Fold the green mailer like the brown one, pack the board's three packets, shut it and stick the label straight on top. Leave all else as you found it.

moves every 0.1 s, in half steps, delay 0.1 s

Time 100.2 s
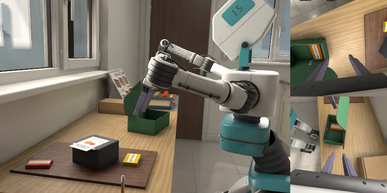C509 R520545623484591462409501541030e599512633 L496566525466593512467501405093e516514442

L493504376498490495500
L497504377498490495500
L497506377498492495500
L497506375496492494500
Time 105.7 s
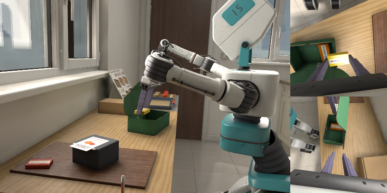C509 R520545623484591462409501541030e599511633 L501568544478597508463500407079e513511461

L523522594502506501500
L518524579
L509516546
hold
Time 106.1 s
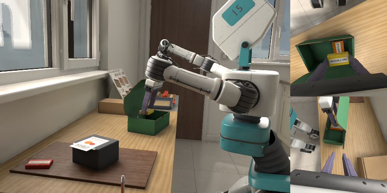C509 R520545623484591462409501541030e599512633 L506573563478597509460500408079e514512480

hold
hold
L493530502
L487560506
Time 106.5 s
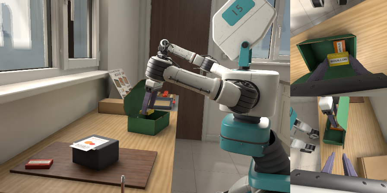C509 R520545623484591462409501541030e599512633 L505573563477597510460500408079e514513482

L490572505
L497564501
L501546498
L501528498500502500511
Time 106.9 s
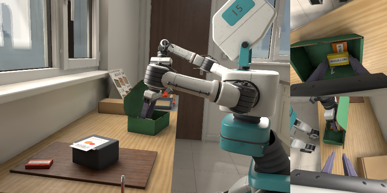C509 R520545623484591462409501541030e599512633 L504588564478597510460500408079e513519483

L500512500
hold
hold
hold
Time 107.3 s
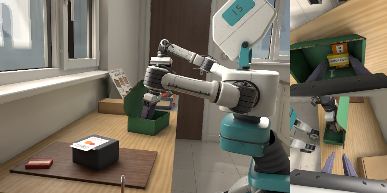C509 R520545623484591462409501541030e599512633 L504590564478597510460500409089e512521482

hold
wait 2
L507458498
L514418492
L513404481500498500500
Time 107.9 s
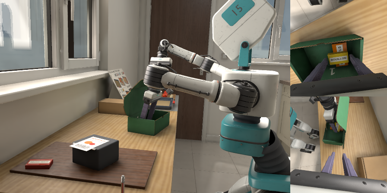C509 R520545623484591462409501541030e599512633 L505584564478597510460500409090e512520482

L506414466500496500500e509452471
L487440431499494502500
L471468400501492503500
L460484383501490503500
